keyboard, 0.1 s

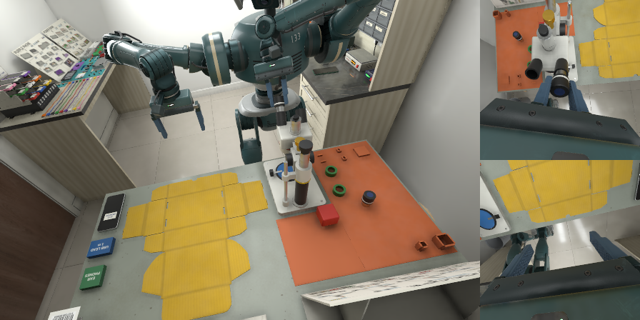R -237 421 547, 0 100 0, -99 0 -15, 110. L 68 404 614, 9 85 -51, -97 18 14, 32. Base. Camera 667, -10 73 68, 99 14 0

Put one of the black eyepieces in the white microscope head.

L> f4 s4 x31
